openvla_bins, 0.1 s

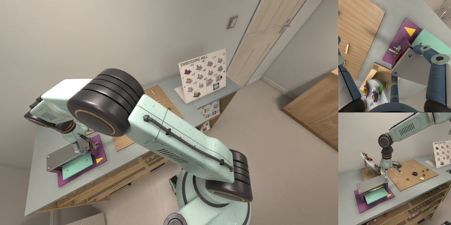R -416 148 589, 0 57 82, -84 44 -31, 130, tips 0 -110 128, 48 26 147, -48 27 147. Base. Camera 690, 0 -57 -82

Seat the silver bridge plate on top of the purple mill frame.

128 129 130 128 128 128 207 128 128 128 128 128 128 128 128 128 128 128 128
